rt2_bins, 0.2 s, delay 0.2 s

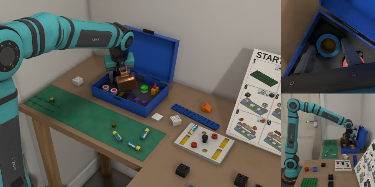R 703 87 814, 18 18 -97, 72 -70 0, 53. Camera -196 -624 1582, 67 45 -59, 56 -83 0

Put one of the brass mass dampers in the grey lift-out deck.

0 128 128 143 128 128 128 133
